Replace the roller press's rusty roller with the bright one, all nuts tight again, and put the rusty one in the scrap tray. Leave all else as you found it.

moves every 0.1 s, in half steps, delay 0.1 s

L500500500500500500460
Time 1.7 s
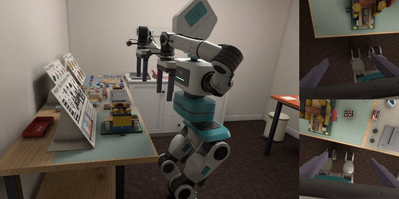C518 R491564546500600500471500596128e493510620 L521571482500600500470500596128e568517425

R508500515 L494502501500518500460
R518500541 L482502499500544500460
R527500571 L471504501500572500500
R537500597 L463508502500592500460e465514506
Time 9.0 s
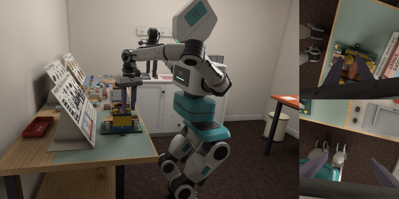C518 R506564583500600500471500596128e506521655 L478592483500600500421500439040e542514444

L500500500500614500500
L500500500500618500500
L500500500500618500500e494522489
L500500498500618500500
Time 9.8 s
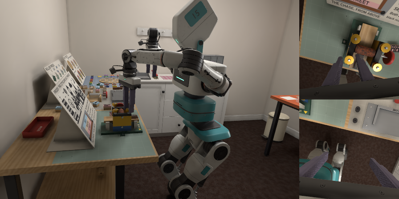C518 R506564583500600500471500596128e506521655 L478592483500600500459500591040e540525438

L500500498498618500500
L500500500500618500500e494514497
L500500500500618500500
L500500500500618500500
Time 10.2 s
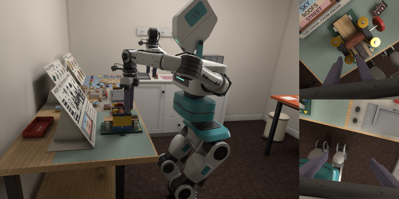C518 R506564583500600500471500596128e506521655 L478592482500600500546500589040e539529437

L500502500500618500500e494514499
L498500500500618500500
L500498500500620500500
L500500500500620500500e496514497
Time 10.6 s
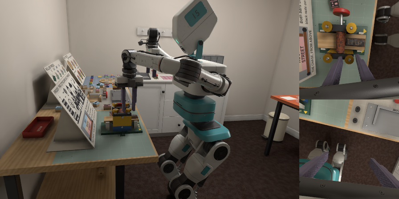C518 R506564583500600500471500596128e506521655 L478592482500600500598500520040e538533437

L500502500500618502500
L500500502500614502460e496510499
L500500500498592500500
L500500500500566500500
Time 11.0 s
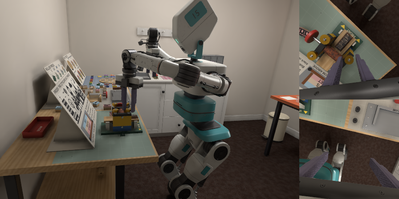C518 R506564583500600500471500596128e506521655 L478592482500600500578500438040e537535436

L500500500500534500500
L500500500500510500500
hold
L500500500500500500500
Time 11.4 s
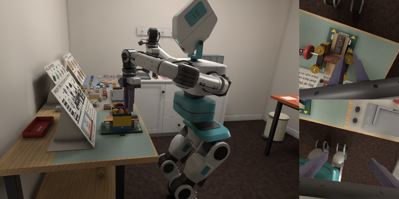C518 R506564583500600500471500596128e506521655 L478592482500600500563500422025e537536436

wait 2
L500500500500450500500e504490501
L500500500500400500500
L500500500500384500500e504488501
L500500500500382500500
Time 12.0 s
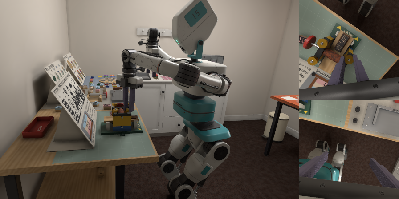C518 R506564583500600500471500596128e506521654 L478592482500600500592500460025e537533436

L500500500500382500500e506482503
L500500500500382500500
L500500500500382500500
L500500500500380500500e503482505
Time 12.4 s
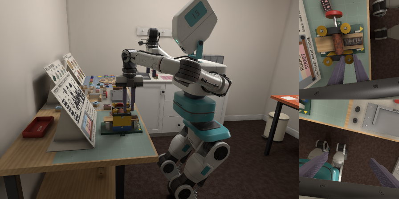C518 R506564583500600500471500596128e506521654 L479592482500600500589500547025e538531437

L500500500500380500500
L500500500500382500500
L500500500500382500500e505480505
L500500500500382500500
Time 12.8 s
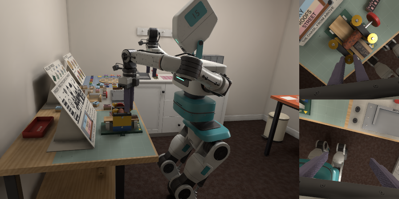C518 R506564583500600500471500596128e506521655 L479592482500600500518500598025e539526438

L500500500500382500500
L500500500500382500500e505480509
L500500500500382500500
L500500500500382500500e505478509
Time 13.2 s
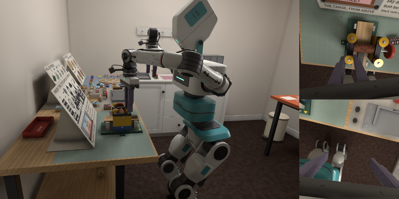C518 R506564583500600500471500596128e506521655 L479592482500600500444500583025e540523439

L500500500500382500500
L500500500500380500500e506476511
L500500500500380500500
L500500500500390500515
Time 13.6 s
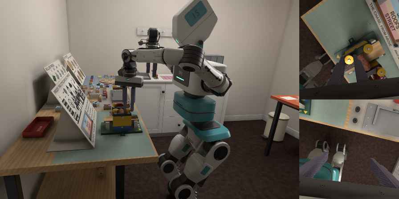C518 R506564583500600500471500596128e506521655 L478592483500600500400500496025e541517442

L500500500500432500500e505484509
L500500500500476500500
hold
hold
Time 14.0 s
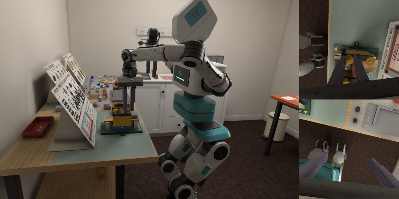C518 R506564583500600500471500596128e506521655 L478592483500600500411500455039e542515443

hold
L500500500500508500500
L500500500500550500500
L500500500500594500500
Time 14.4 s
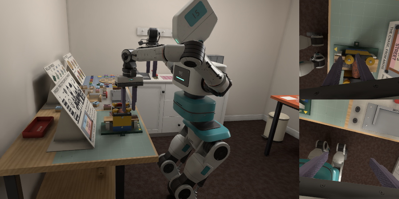C518 R506564583500600500471500596128e506521655 L479592483500600500407500462040e541517442

L500502498500614500500e496522487
L500500500500618500500
L500500500500620500500e493520493
L500500500500618500500
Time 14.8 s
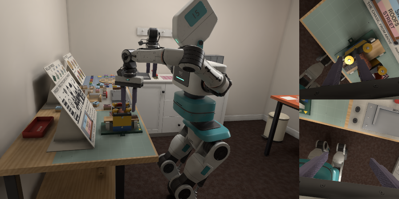C518 R506564583500600500471500596128e506521655 L479592483500600500411500545040e540522440

L500500500500618500500
L500500500500618500500e495516495
L498500500500618500500
L500500500500618500500
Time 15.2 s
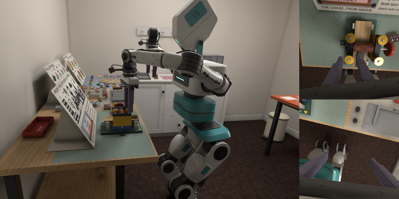C518 R506564583500600500471500596128e506521655 L478592482500600500480500598040e539526438

L500502498498618500500e497516495
L500500500500618500500
L500500502500618500500e496512497
L500502500500618500500
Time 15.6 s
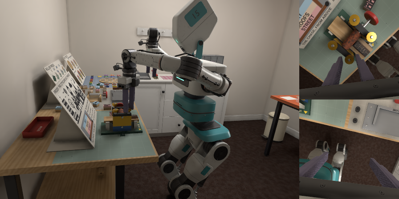C518 R506564583500600500471500596128e506521654 L478592482500600500555500584040e538529437

L500500500500620500500
L500500500500618500500e499512496
L500500500500618502500
L500500500500618502500
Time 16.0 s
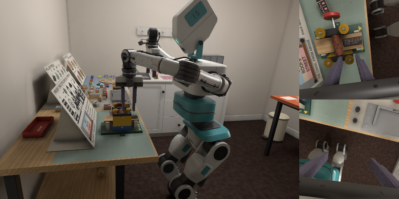C518 R506564583500600500471500596128e506520655 L478592482500600500600500498040e537533436

L500500500500618500500e496512499
L500500500500618500500
L500500500500618500500
L500500500500618500500e498508500
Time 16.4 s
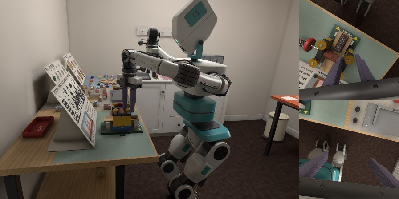C518 R506564583500600500471500596128e506521655 L478592483500600500561500420040e536536436

L500500500500618500500
L500500500500612500460
L500500500500574500500
L500500500500530500500
